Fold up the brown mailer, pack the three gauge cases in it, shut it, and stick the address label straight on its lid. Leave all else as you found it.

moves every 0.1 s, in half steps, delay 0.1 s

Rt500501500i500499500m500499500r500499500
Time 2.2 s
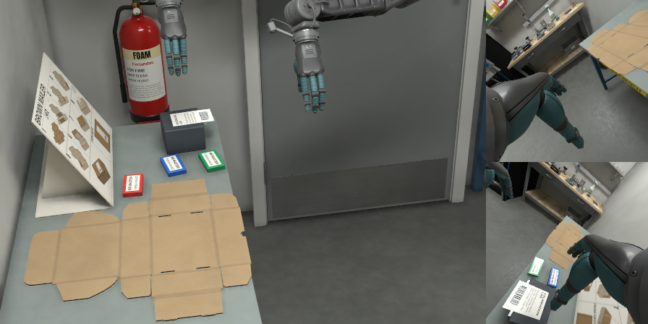C530 R452702731501600500514500401096t515488623i521606624m504606625r487607622e387591780 L531720703500600500487500599096t515512623i521394624m504394625r487393622e606676777

R506514493500512500500t500512501i500488501m500488500r500488500
R513534482500528500500t500509501i500487501
R517548477500540500500t500507500i500494500m500490500r500490500
R518554474500546500500t500505500i500497500
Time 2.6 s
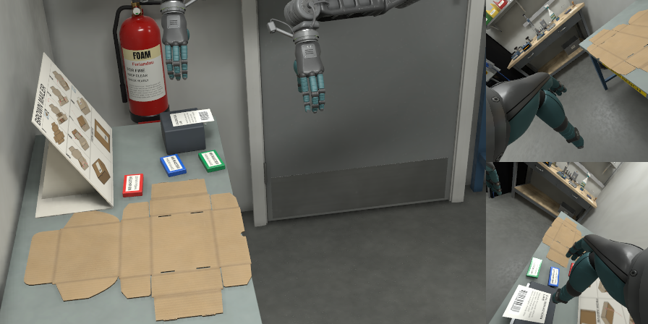C530 R453705729501600500504500400084t515497624i521594625m504596625r487597622e385602782 L531720703500600500487500599096t515512623i521394624m504394625r487393622e606676777

R520556473500548500500t500509501i500496500e533686547
R524560472500552500500t500502500i500498500m500499500e557676532
R526564467499556503500e579666517
R528568466499558503500e596648505
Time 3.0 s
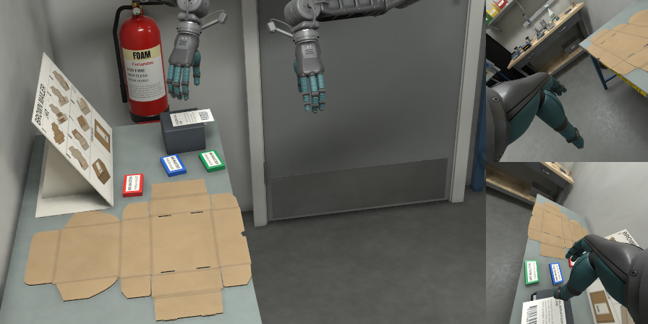C530 R458719722501600501462501408074t515503624i521591625m504592625r488593622e390641792 L531721703500600500487500599096t515512623i521394624m504394625r487393622e606676777

R529570463498560501500i500501500e602624493
R526568462498560501500e607602483
R526568462498560501500e608584474
R527568464498560501500
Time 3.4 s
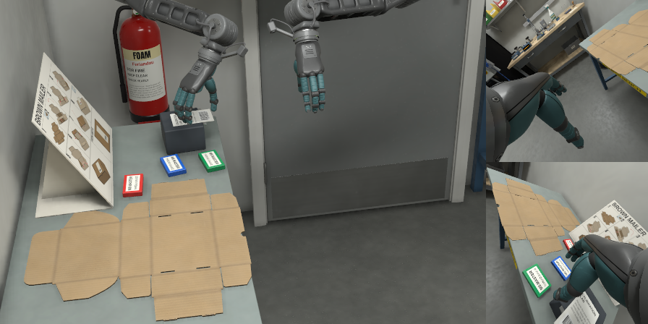C530 R463733715501600500429501430076t515502624i521592625m504592625r488593622e412669791 L531720703500600500487500599096t515512623i521394624m504394625r487393622e606676777

R527568464499560503500
R521554471501548502500
R511526485500524500500
hold
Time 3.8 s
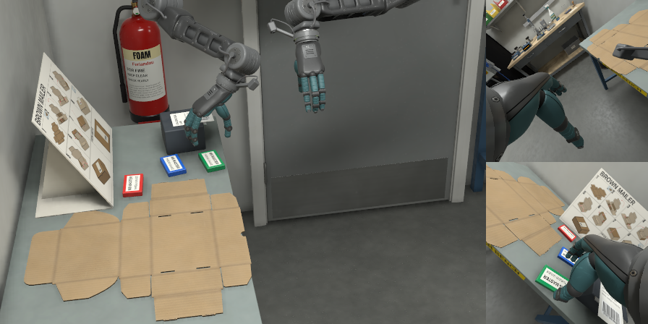C530 R469747707500600501405500467076t515502624i521592625m504592625r488593622e435682785 L532720703500600500487500599096t515512623i521394624m504394625r487393622e606676777

hold
hold
R494532502t500505500i500498500m500499500r500497500
R489562506t500514501i500493501m500496500
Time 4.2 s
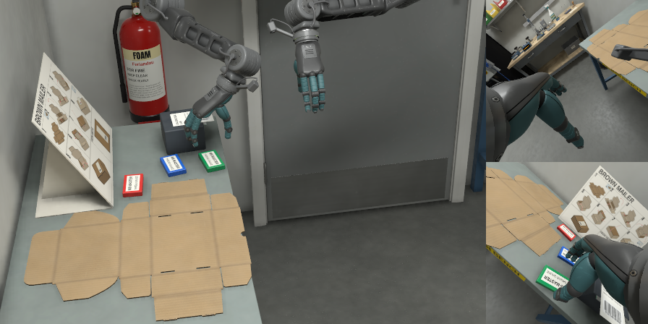C530 R468748707500600500405500468075t515502624i521592625m504592625r488592622e436682785 L531720703500600500487500599096t515512623i521394624m504394625r487393622e606676777

R492566507t500507501i500497501m500498500
R497554503t500497500i500500499m500498500e511502494
R498530501i500502499
hold
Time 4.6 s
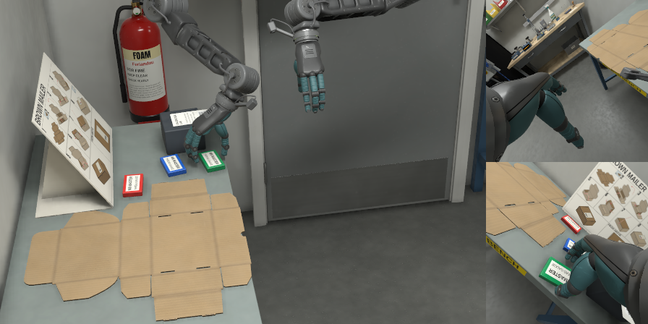C530 R467761708500600500405500468066t515507625i521588625m504589625r488590622e439683785 L531720703500600500487500599096t515512623i521394624m504394625r487393622e606676777

R498502501
hold
hold
R502504499
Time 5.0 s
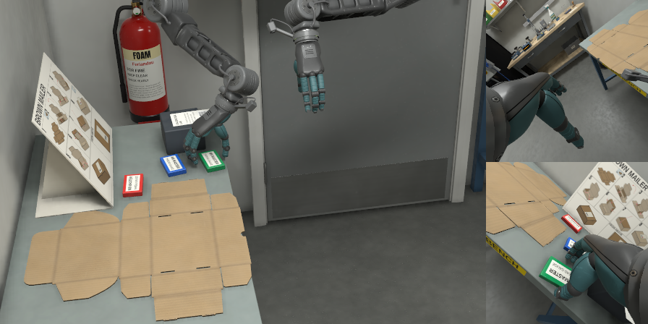C530 R466762708500600500405500468070t515505624i521589625m504589625r488590622e439683784 L531720703500600500487500599096t515512623i521394624m504394625r487393622e606676777

R502508499
R500510500
R498512501
R500512500
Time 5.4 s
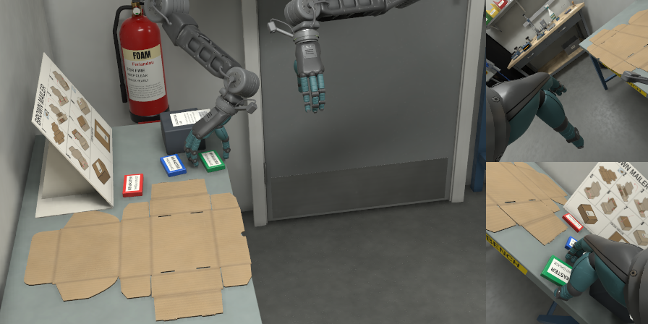C530 R467763708500600500405500468070t515505624i521589625m504589625r488590622e439683784 L531720703500600500487500599096t515512623i521394624m504394625r487393622e606676777

R502512499
R500500500
R501498502
hold
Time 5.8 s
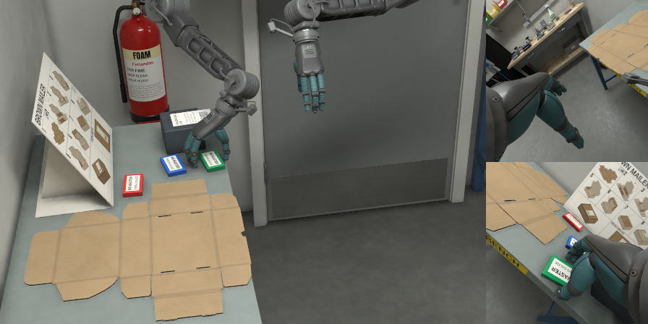C530 R466764708500600500405500468070t515504624i521589625m504589625r488590622e440683784 L531721703500600500487500599096t515512623i521394624m504394625r487393622e606676777

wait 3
R502498499t500506500i500493500m500494500r500495500
R503496501t500512500i500487500m500488500r500489500
Rt500512500i500487500m500488500r500488500
Rt500511500i500488500m500488500r500488500
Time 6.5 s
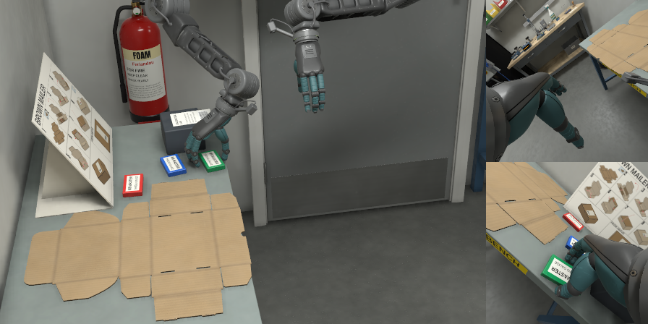C530 R467764708500600500405500468057t515510625i521582625m504583625r488584622e440683784 L531720703500600500487500599096t515512623i521394624m504394625r487393622e606676777

Rt500501500i500501500m500495500r500495500
Rt500502500i500499500m500500499
R500498500t500510499i500497499m500500499r500499499
R500480500t501515498i500492499m500498499r500498499
